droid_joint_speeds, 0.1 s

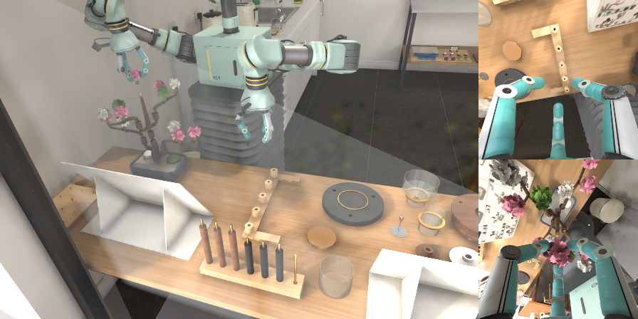R joints 128 37 -94 98 -100 128 12, 421 -172 1160, -4 4 -100, -99 -12 4, 34, tips 0 -24 146, 21 13 146, -23 13 146. L joints 115 54 -97 100 -117 126 -63, 470 320 1050, 0 0 -100, 43 -90 0, 51, tips 0 33 146, 29 -16 146, -29 -17 147. Torso joints 304. Base. Camera 1267 715 1577, -71 -42 -57, -46 88 -8

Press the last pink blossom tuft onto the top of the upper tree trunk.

[0.00, 0.01, -0.01, 0.00, 0.00, 0.00, -0.01, 0.86, 0.000, 0.000, 0.000, 0.000, 0.000, 0.000, 0.000, 0.000, 0.000, 0.00, -0.01, 0.01, 0.01, 0.00, 0.00, 0.02, 0.64, 0.000, 0.000, 0.000, 0.000, 0.000, 0.000, 0.000, 0.000, 0.000, 0.000, 0.000, 0.000, 0.00]
